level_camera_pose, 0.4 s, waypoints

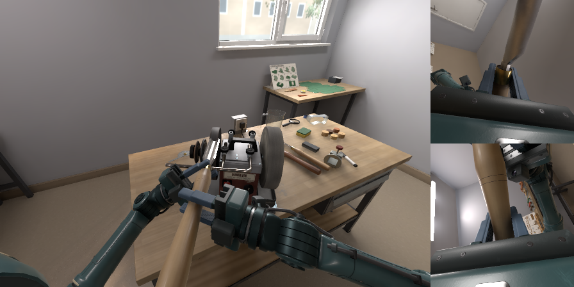R -59 296 244, -91 3 42, -1 99 -11, 30. L -16 307 359, 84 -53 13, -55 -81 20, 26. Base. Head 16 32. Camera 638, 0 54 84, 100 0 0
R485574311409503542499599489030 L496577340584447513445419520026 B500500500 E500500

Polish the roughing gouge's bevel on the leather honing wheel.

R485574311410503543499600491046 L496577340584447513445419520000
